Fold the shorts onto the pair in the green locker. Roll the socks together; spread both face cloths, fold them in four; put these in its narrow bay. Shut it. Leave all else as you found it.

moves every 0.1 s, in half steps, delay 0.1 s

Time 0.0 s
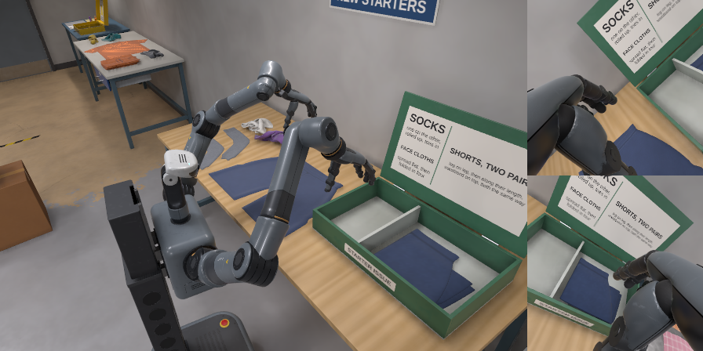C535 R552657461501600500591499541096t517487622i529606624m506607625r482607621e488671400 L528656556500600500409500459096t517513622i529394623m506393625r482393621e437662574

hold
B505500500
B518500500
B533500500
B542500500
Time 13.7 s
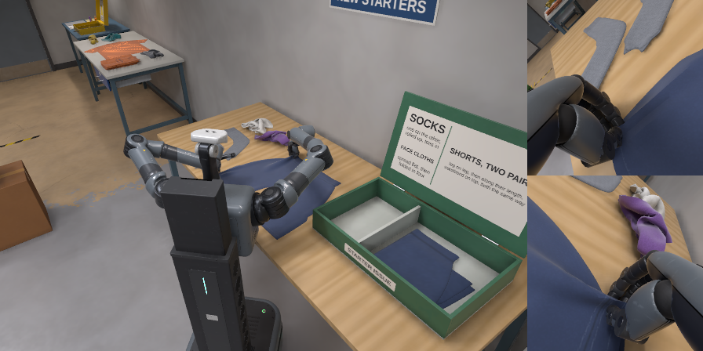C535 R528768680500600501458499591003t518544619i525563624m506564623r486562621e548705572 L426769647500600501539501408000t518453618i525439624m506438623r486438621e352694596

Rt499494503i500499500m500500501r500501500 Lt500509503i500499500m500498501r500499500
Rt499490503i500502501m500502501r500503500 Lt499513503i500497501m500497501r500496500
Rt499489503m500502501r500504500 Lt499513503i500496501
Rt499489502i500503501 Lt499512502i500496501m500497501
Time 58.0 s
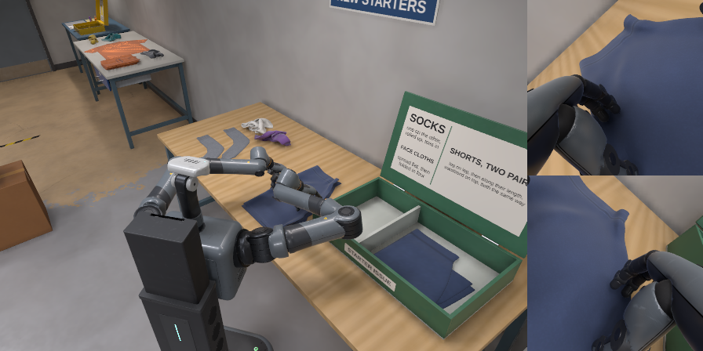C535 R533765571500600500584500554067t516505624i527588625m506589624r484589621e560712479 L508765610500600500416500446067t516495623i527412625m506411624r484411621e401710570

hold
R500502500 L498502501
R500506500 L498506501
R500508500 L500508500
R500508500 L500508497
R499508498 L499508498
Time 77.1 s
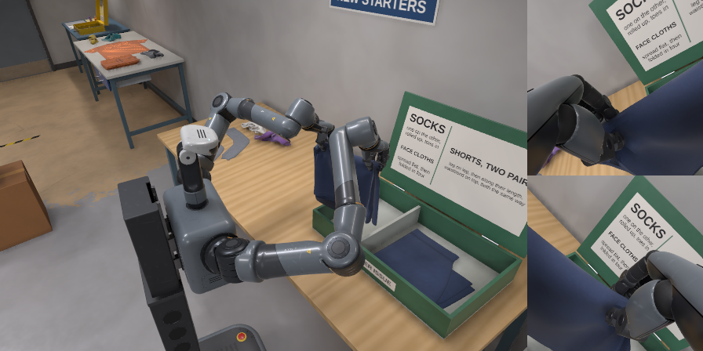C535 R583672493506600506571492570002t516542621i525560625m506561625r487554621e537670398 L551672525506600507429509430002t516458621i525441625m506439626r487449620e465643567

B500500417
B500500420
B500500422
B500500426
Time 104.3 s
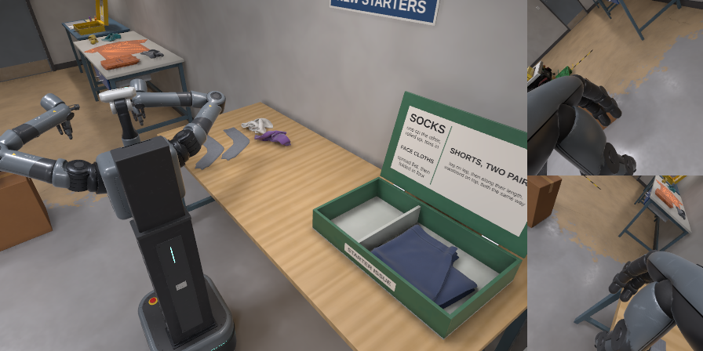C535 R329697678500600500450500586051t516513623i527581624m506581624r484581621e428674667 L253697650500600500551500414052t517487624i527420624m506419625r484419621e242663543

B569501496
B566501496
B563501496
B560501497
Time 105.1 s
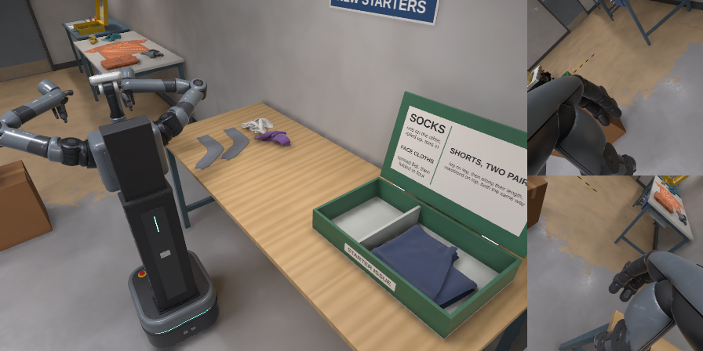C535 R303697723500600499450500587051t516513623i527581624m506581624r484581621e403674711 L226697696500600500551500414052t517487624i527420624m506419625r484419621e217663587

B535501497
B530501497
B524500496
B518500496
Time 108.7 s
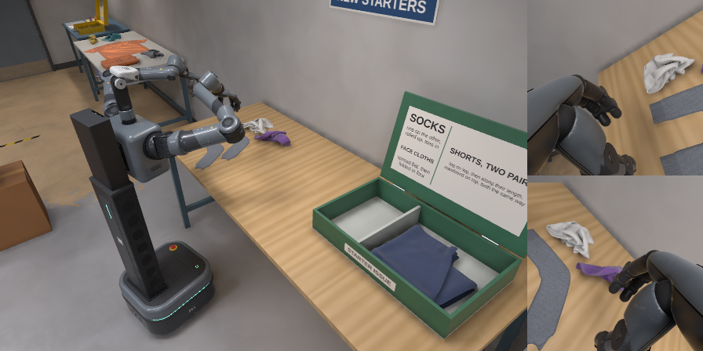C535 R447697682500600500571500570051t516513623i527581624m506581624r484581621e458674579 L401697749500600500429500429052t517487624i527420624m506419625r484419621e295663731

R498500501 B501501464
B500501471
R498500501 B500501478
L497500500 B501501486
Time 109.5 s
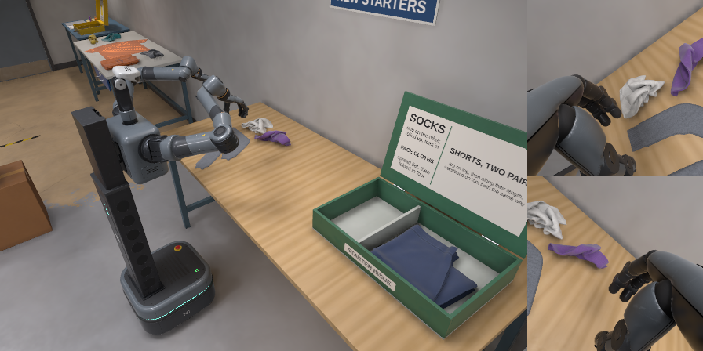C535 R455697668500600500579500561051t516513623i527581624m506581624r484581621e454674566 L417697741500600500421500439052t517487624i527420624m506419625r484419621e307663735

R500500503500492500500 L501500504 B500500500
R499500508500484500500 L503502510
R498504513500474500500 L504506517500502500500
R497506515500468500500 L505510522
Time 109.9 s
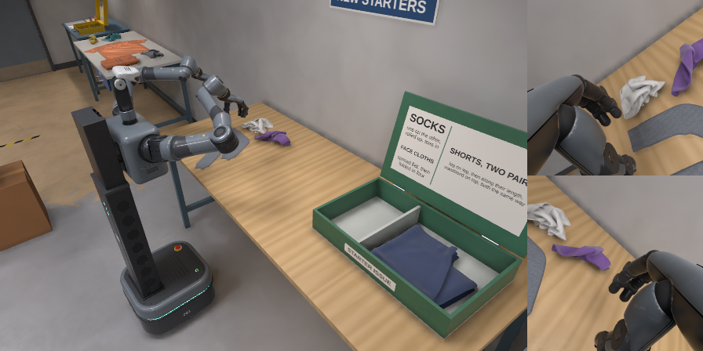C535 R454697669500600500574500567051t516513623i527581624m506581624r484581621e454675566 L418697742500600500421500439052t517487624i527420624m506419625r484419621e307663735

R496508517502464499500 L505512525500502500500
R494510518503464500500t500501500i500499500 L507514523500502500500t500499500m500501500r500501500
R494514515501464502500 L507518523500502500500
R494518515500464500500r500499500 L507520523500502500500i500501500
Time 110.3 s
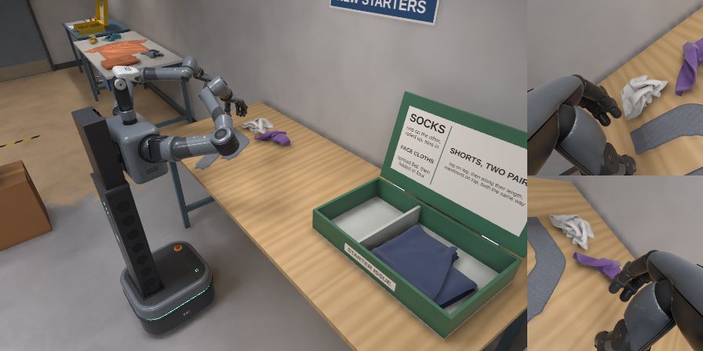C535 R453699673500600500554500584051t516513623i527580624m506581624r484581621e455678565 L419700747500600500420499440051t517487624i527420624m506420625r484419621e308665736

R493520516500464500500m500499500 L508522522502504499500
R491522518501464502500 L508524522
R491524518501464502500 L508526522500502500500
R491526518502464499500t500501500 L508528522500502500500r500501500
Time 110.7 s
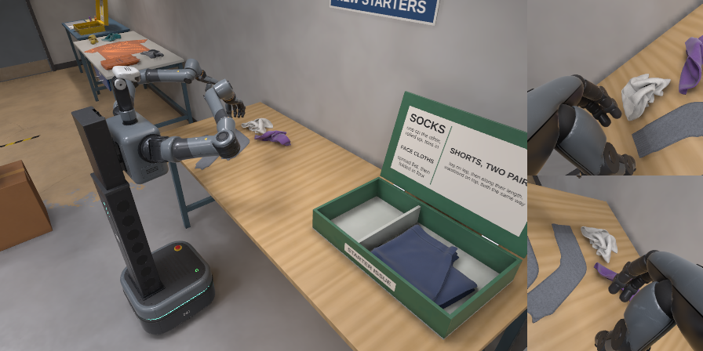C535 R452704677500600500529500596050t516513623i527580624m506580624r484580621e456682567 L421705752500600500419500442050t517486624i527420624m506420625r484420621e309666736

R491528518502464499500e503512510 L509530523500502500500
R491530518500464500500 L508530522500502500500
R490530516500464500500 L508532522
R489532517501466502500r500499500 L508534522502502499500t500499500m500501500
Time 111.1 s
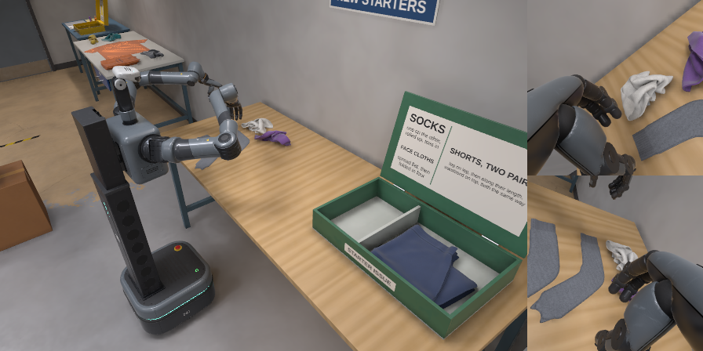C535 R450710680500600500502500600049t517514623i527580624m506580624r484580621e457685570 L422712757499600500418499443050t517486624i527420624m506420625r484420621e311669737

R489534517501466502500i500499500 L508536522i500501500
R489536517500464500500 L508536522500502500500
R489536517500464500500 L510538521500504500500e513504502
R489536517500464500500 L511538522m500501500r500501500e513506502
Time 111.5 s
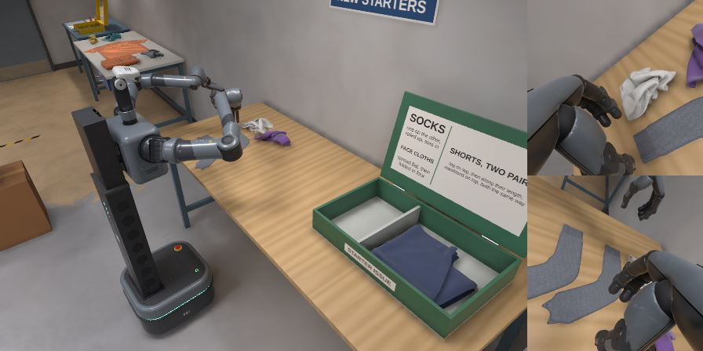C535 R447717684500600500476500597049t517514623i527579624m506580624r485579621e458690575 L424719762500600500417500445049t517486624i526421624m506421625r484420621e313671738

R489538517500464500500t501505500i500498500m500499500 L510536521
R487540519500464500500t500501500i500499500 L510540521500502500500
R487540519500464500500 L510540521
R486542517500464500500 L510542521500502500500
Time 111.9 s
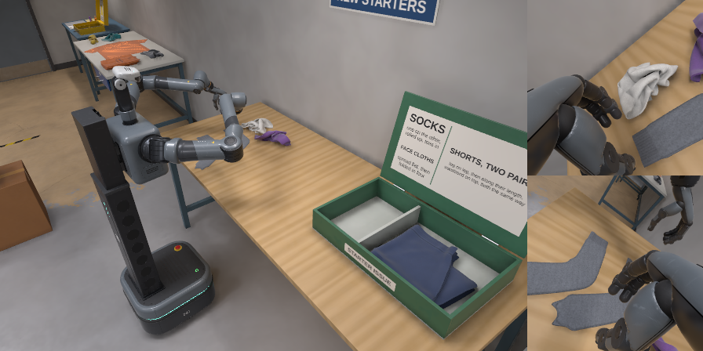C535 R445725688500600500450500587046t517516623i526578624m506579624r485579621e458696583 L427728766499600500416500446048t517486624i526421624m506422625r485421621e316674739

R486548517503464500500 L511546519
R483556517502464499500 L511552519502502499500
R482564515500466500500e494522539 L512556521502504499500
R480566517500466500500 L511562522
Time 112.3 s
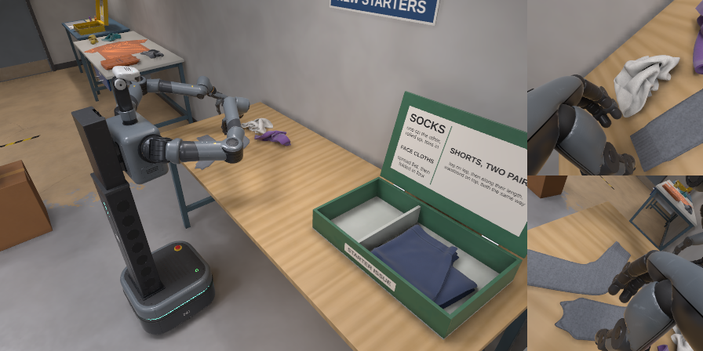C535 R442737692500600500429500570046t517515623i526578624m506579624r485579621e457702591 L429738770500600500415500447048t517486624i526421624m506422625r485421621e320679740

R477570517500464500500 L512564521500502500500
R479572515500466500500 L511564519500502500500
R483556511500474500500 L509550514
R490536506500482500500 L505532509
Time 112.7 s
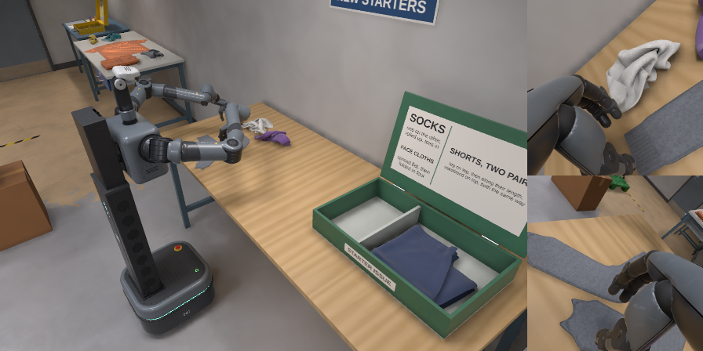C535 R438751696500600500414500550046t517515623i526578624m506579624r485579621e454708599 L432752775499600500414499449048t517486624i526421624m506422625r485421621e325685741

R493520504502490499500 L504516505
R496512501502494499500 L501510502
R497506500 L500506500
Le503496500
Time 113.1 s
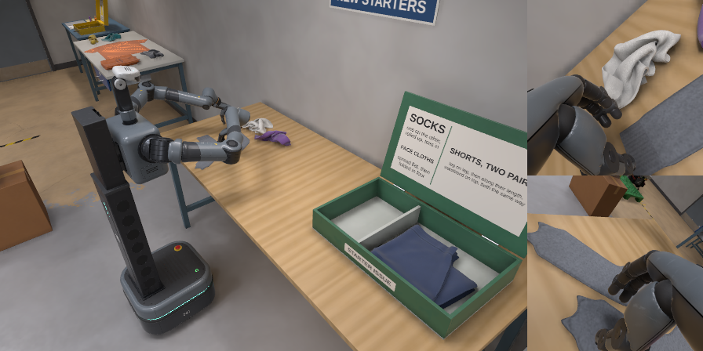C535 R436756696500600500410500544046t517515623i526578624m506579624r485579621e453710601 L432756776500600500414500449048t517486624i526421624m506422625r485421621e326687741

L500500500
hold
hold
hold
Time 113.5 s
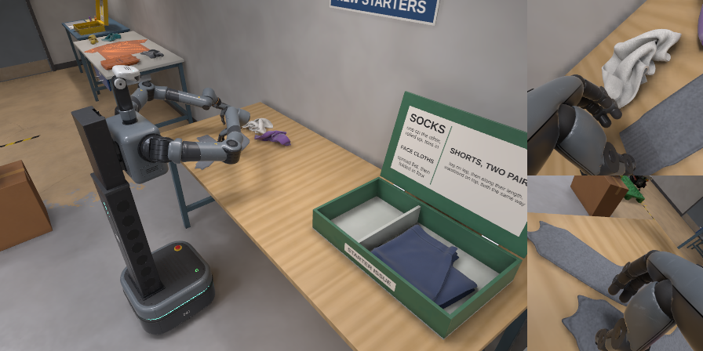C535 R436756696500600500410500544046t517515623i526578624m506579624r485579621e453709601 L433756776500600500414500449048t517486624i526421624m506422625r485421621e326686741

L500498500
R500498503
hold
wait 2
R500520497 L500520500500502500500
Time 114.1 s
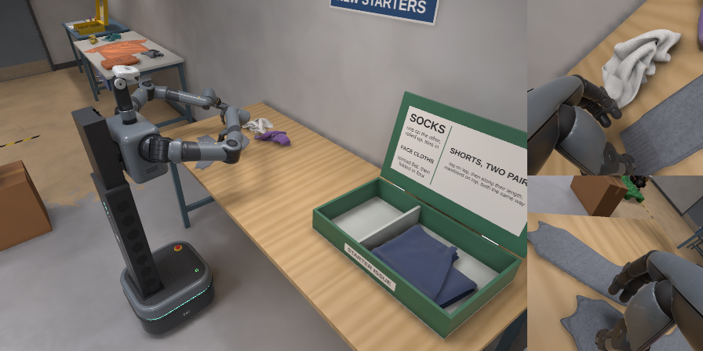C535 R436756697500600500410500544046t517515623i526578624m506579624r485579621e453709601 L433756776500600500414500449048t517486624i526421624m506422625r485421621e326686741

R500540497 L498542501
R499550498 L501556502
R500546500 L501550502
R499528498 L500530500
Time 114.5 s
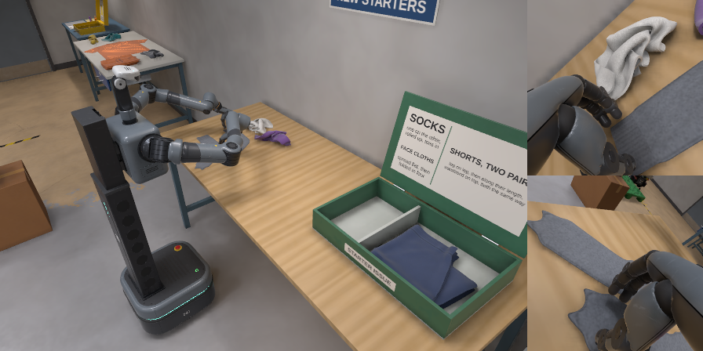C535 R436765697500600500410500544046t517515623i526578624m506579624r485579621e452713601 L433766776500600500414500450048t517486624i526421624m506422625r485421621e328691740

L499510498502502499500
R499498498500500500500
hold
hold
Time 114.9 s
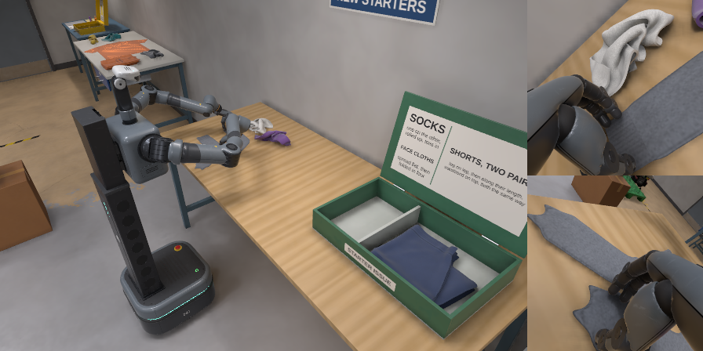C535 R436766696500600500410500544046t517515623i526578624m506579624r485579621e452714601 L432767776500600500413500450048t517486624i526421624m506422625r485421621e328692740

R501502502 L500502500
R500504500 L500504500
R500506500 L500504500
R500506500 L500504500
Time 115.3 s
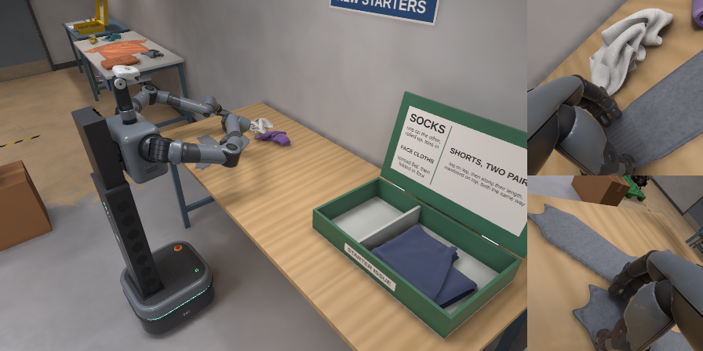C535 R436767696500600500410500544046t517515623i526578624m506579624r485579621e452714601 L433768776500600500413500450048t517486624i526421624m506422625r485421621e328692740

R500506500 L500506500
R499506498 L500506500
R499506498 L500506500
R500506500 L500504500
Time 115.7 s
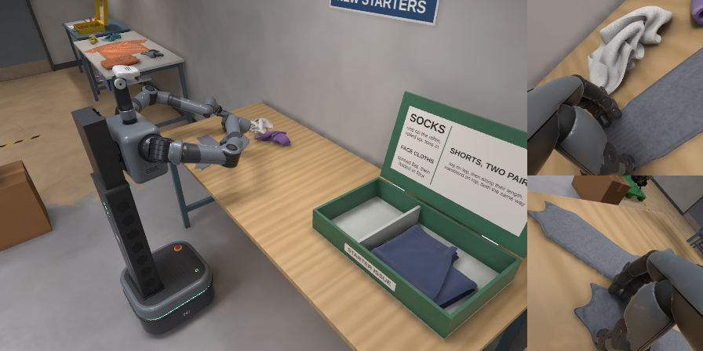C535 R436768696500600500410500544046t517515623i526578624m506579624r485579621e451715601 L433769776500600500413500450048t517486624i526421624m506422625r485421621e328693740

R500506500 L499506498
R502506499t500502501i500498501m500498501r500497500 L498508501t500497500i500503500m500503500r500503500
Rt501505500i500497500m500499500r501494500 L498508501t500494500m500502500r501506500
Rt501517498i499491499m500495500 Lt501483497i499509499m500505499
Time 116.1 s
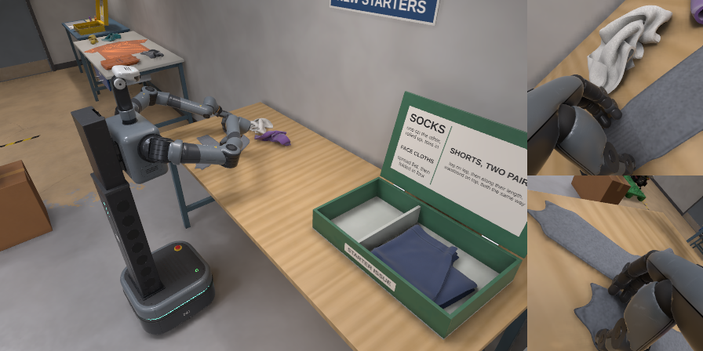C535 R436768696500600501410500544044t517516624i526577625m506578624r485576621e451715601 L433769776501600501413501450045t517484624i526423625m506423625r485424621e328693740

Rt502528493i499484496m500492498r500495500 L500510500t502473494i499515498m500508498r500505500
Rt503529492i499484496m500490498r500496500 Lt503472492i499516497m500510498r500504500
R500506500t502517495i499489498m500491499r501494500 Lt501484496m500509499r501506500
R500504500t500501501i500497501r501493500 Lt500498501i500504500r501507500
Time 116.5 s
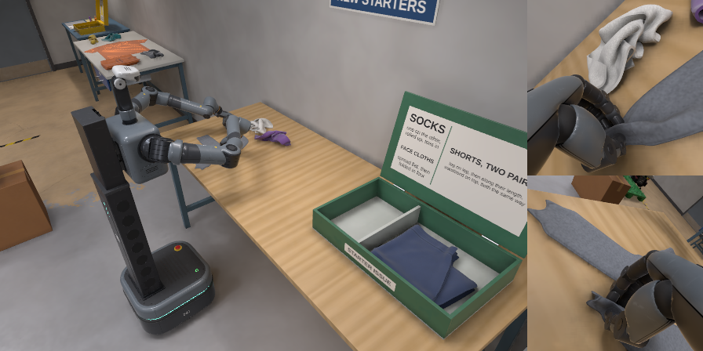C535 R436768696500600500410500544004t519544617i525561622m506567622r485570621e451715601 L433770776501600501413501450004t519456617i525438622m506434622r485430621e328693740

R500504500t499494503i500499501m500498501r501493500 Lt499506503i500501501m500503501r501507500
Rt499493503i500500501m500499501r501494500 Lt499508503i500500501r501506500
Rt499493503i500502501m500499501r500495500 L497508500t499507503i500499501r500505500
R502506499t499494502m500500501r500497500 Lt499505502m500501501
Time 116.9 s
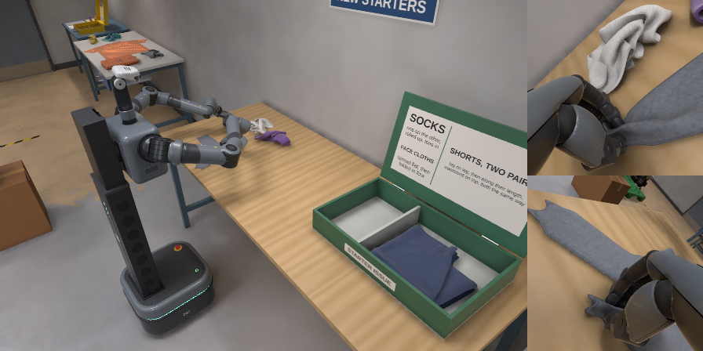C535 R436768696500600501410500544008t518537621i525560623m506565623r486562621e451715601 L433769776501600501413501450010t518463621i525439623m506436623r486439621e328693740

Rt500494502i500504501m500501501r500501500 L500510500t499505502i500497501m500499501r500499500
Rt500491502i501507501m500504501r499506500 L500510500t500508501i501494501m500496501r499494500
Rt499489502i501508501m500505501r499508500 Lt500511502i501492502m500494501r499491500
Rt499489502i501507502r499507500 Lt500511501i501492501m500494501
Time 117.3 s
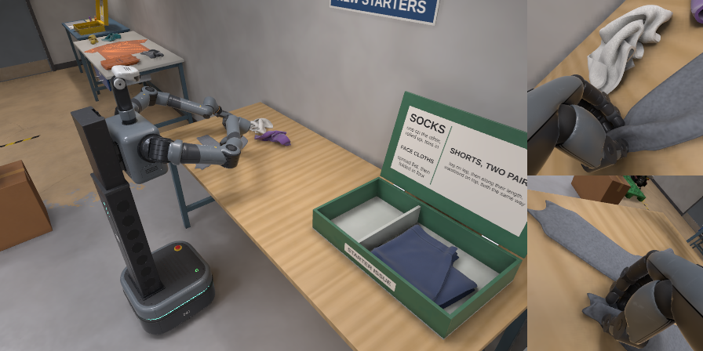C535 R436768696500600501410500544018t517532622i525565624m506567624r486566621e451715601 L433769776501600501413501450019t517470623i525435624m506434624r486434621e328693740

Rt499489501i501506501m500504501 L500510500t499509501i501493501m500495501
Rt500490501m500503501 Lt499507501m500496501
R503508500t500492501i500504501m500503501 L500510500t500506501i500496501r500499500
Rt500499501i500500501m500499501r500497500 L498510501t500500501i500500501m500501500r500502500
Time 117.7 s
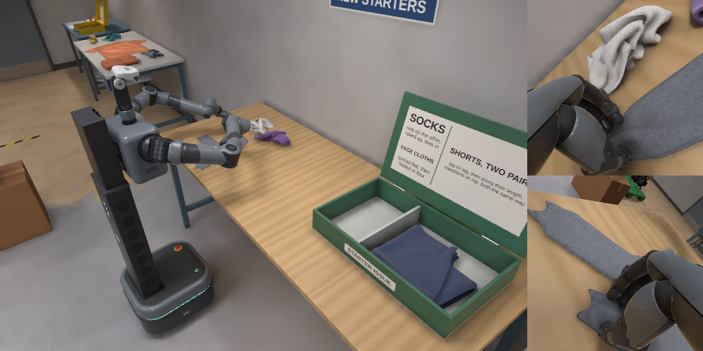C535 R436768696500600501410500544030t517523623i526570624m506570624r485570621e451715601 L433769776501600501413501450031t517477624i526430625m506430625r485430621e328693740

Rt500505500i500498500m500499500r500495500 L498510501t500494499i500502499r500505500
R501506502t501519496i499491498m500495499 Lt501484496i499508498m500505498
Rt503530490i499484495m500492497r500496500 Lt502475493i499513497m500507498r500504500
Rt504530488i499483494m500490497r500497500 L500508500t503475491i499513496m500507497
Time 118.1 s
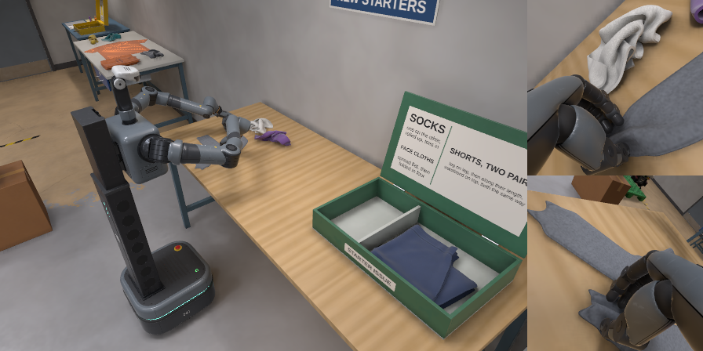C535 R436768696500600500410500544006t518540620i525561623m506565623r486565621e451715601 L433769776501600501413501450011t517462620i525437623m506435623r486435621e328693740

R500504500t503521491i499487496m500492498r500496500 Lt503475488i499515494m500509497r500502500
Rt502513494i499490497 Lt502483492i499512496m500507498r500503500
R500504500t501510496i499491498m500496500r500496500 Lt502487495i499510498m500505500
R500506500t501506498i499493498m500497500r500496500 L500506500t501491497i499509498m500503500r500503500
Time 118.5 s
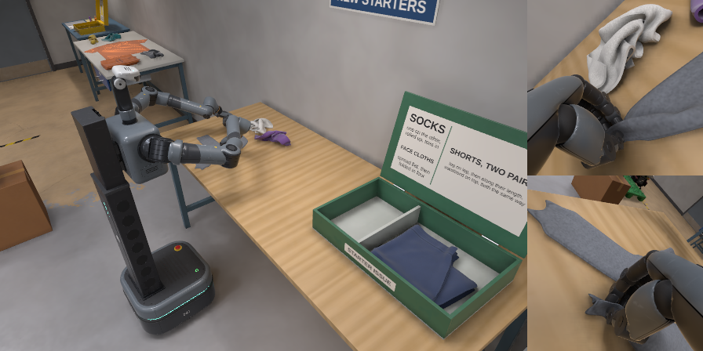C535 R436768696500600500410500544000t518544619i525560623m506561623r486561621e451715601 L433769776501600501413501450000t518456619i525439623m506439622r486438621e328693740

Rt500502500i500495499m500498500 L500508500t501494498i499508498m500503500r500503500
Rt500501500i500496499m500498500r500498500 Lt501496500i499506499r500503500
Rt500502500
Rt501506499i500494499m500497500r500499500 Lt501491497i499508498m500504499r500502500
Rt502517493i499488496m500494498 Lt502480490i499515494m500508497r500502500
Rt504526486i499482493m500491497r500498500 Lt503476488i499518493m500509497
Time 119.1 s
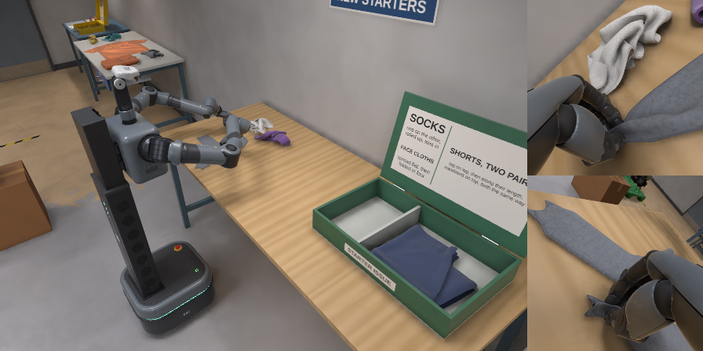C535 R436768696500600501410500544000t518543620i525559623m506559623r487557621e451715601 L433769776501600501413501450000t518456620i525440624m506441624r487443621e328693740

Rt504529484i498480492m500490496r500498500 Lt504472484i498520491m500510496
Rt505529483i498480491r500498500 Lt505471484i498521491m500511496r500501500
Rt505529483i498479490m500490495r500498500 Lt505471483i498522490m500511495
R503506500t505530483i498478490m500489495r500498500 Lm500511495r500502500
L500508500t505471483i498523490m500512495
hold
R500506500m500488495r500499500
Rt505530482 Lt505470483r500501500
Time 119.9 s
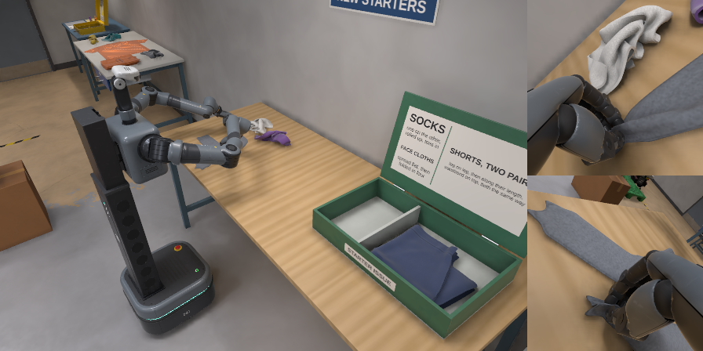C535 R436768696500600500410500544000t517545620i525559624m506558624r487554621e451715601 L433769776501600501413501450000t517456620i525440624m506442624r487446621e328693740

Ri498477490r500499500 Lt505470482i498524490
hold
Lm500512494
R501500502i498477489r500499500 L500500500t506469482r500501500
R503488503 L499490498498498501500i498524489
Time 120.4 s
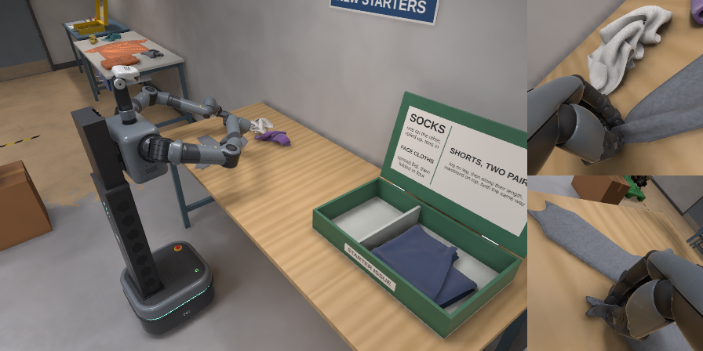C535 R436768696500600500410500544000t517545620i525558624m506558624r487553621e451715601 L433769776501600501413501450000t517456621i525440625m506442624r487447621e328693740

R502472506m500488494 L500472497498498501500m500513494
R500456506 L502456496498498501500
R496450501499498498500 L500448494
R496450498 L496448495
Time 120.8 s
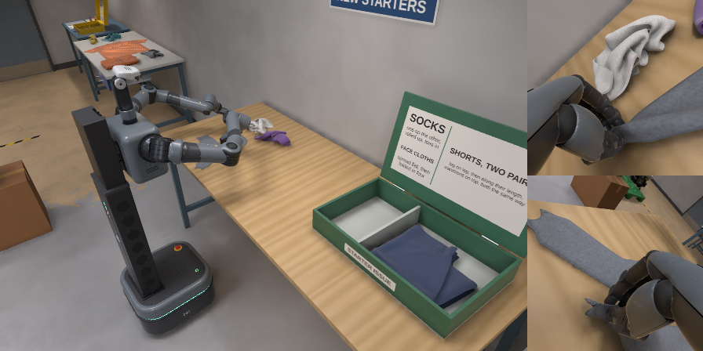C535 R436760697500600500410500543000t517545620i525558624m506558624r487553621e452712602 L433761775500600500414500449000t517455621i525440625m506442624r487447621e327689741

R493452498 L490450495
R490454495 L486452493
R484454490 L482454491
R478456487498498501500 L477458488498498501500
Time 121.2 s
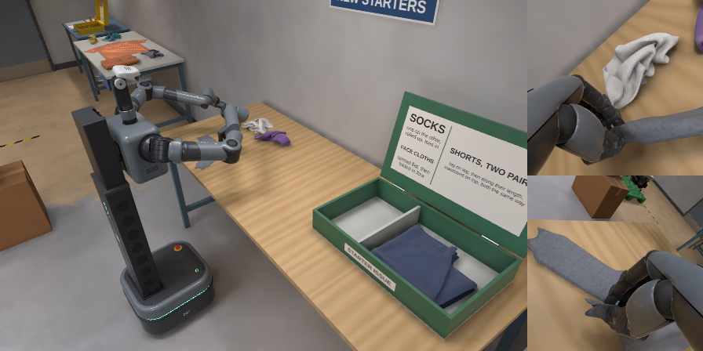C535 R434750696501600500410501543000t517545620i525558624m506558624r487553621e453708601 L430751774500600500414500449000t517455621i525440625m506442624r487447621e322685741

R474464485 L470464483
R470472483500498500500 L466470482500498500500
R468476480e509486482 L462476480500498500500
R466480479501498502500 L459482480e458480494
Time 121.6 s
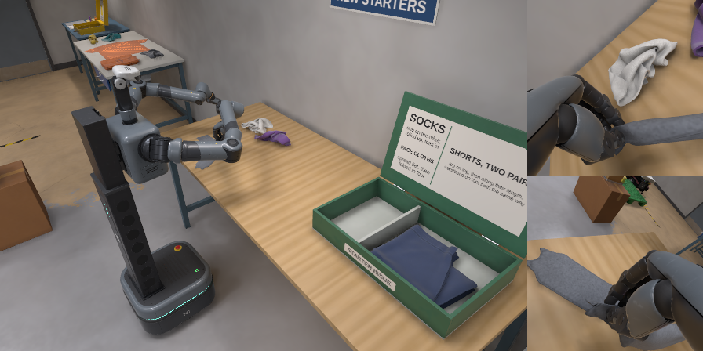C535 R428743693501600499409501542000t517545620i525558624m506558624r487553621e455706598 L423744770500600500415500448000t517455621i525440625m506442624r487447621e314681740

R463486478 L458486478498498501500e457480492
R463490478500498500500 L458490475e458480491
R462498477 L457500476500498500500e458490491
R462504477498498501500 L455506478500498500500
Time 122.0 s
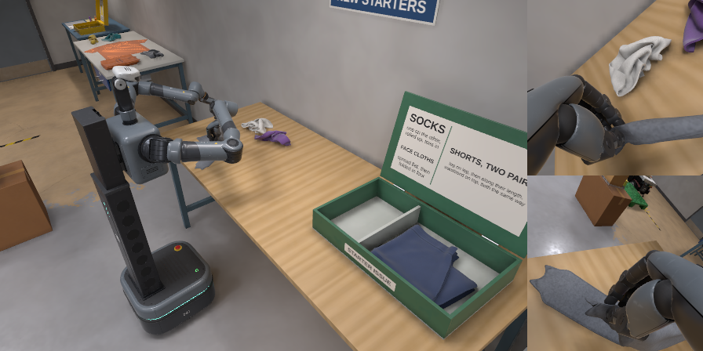C535 R420741688501600500409501541000t517545620i525558624m506558624r487553621e456705594 L414742765500600500416500446000t517455621i525440625m506442624r487447621e304677738

R463514478498496501500 L458514478
R465518480 L461518478498498501500
R473518484 L470518483
R485514489 L481514490
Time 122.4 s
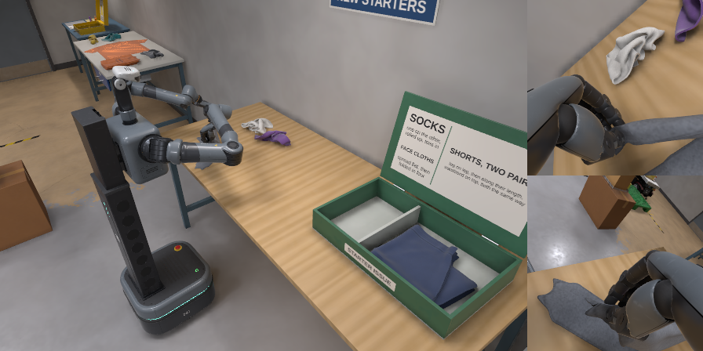C535 R413744684500600499408501539000t517545620i525558624m506558624r487553621e456707592 L405745761500600499416500445000t517455621i525440625m506442624r487447621e297677736

R492510494 L489510493
R495506497 L493506498
R496502498 L496502498500498500500
hold
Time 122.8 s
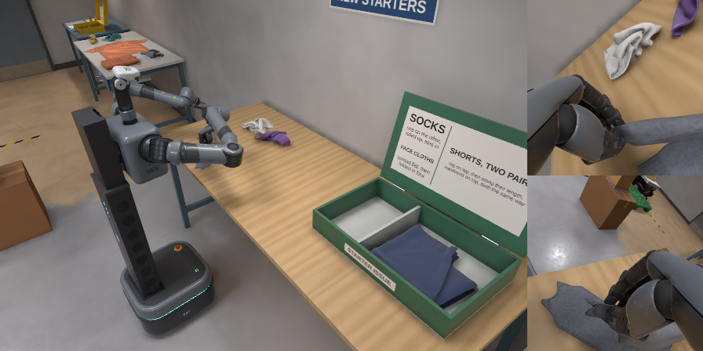C535 R411746683500600499408500539000t517545620i525558624m506558624r487553621e456708591 L404747760500600499417499445000t517455621i525440625m506442624r487447621e295677736

hold
hold
hold
hold
L500500500
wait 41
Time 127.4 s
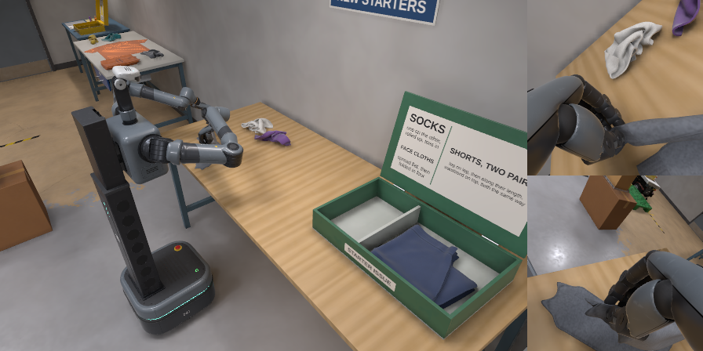C535 R411746683500600499408500539000t517545620i525558624m506558624r487553621e456708591 L404747760500600499417499445000t517455621i525440625m506442624r487447621e295677736

hold
hold
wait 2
R503496495500498500500 L502496496
R507492489 L506492492
